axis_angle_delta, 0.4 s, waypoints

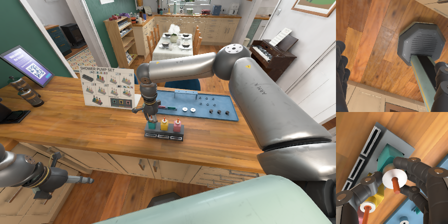R 560 -11 1060, 7 4 -100, 95 31 8, 29, tips 0 -21 145, 23 11 144, 0 26 148, -23 14 145. L 299 362 1038, 0 0 -100, 0 -100 0, 126, tips 0 76 145, 23 -74 147, 0 -74 147, -23 -74 147. Base. Camera 132 -15 1589, 65 -15 -75, -22 -98 0

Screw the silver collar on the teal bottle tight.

right position: -0.1 0.0 0.1; rotation: 0.00 0.00 -1.00 4.8; gripper: 3.5; thumb: 0.0 -0.4 0.0; index: 0.0 0.4 0.0; middle: 0.0 0.4 0.0; ring: 0.0 0.4 0.0
left position: 0.0 0.0 0.0
base: 0.0 0.0 0.0
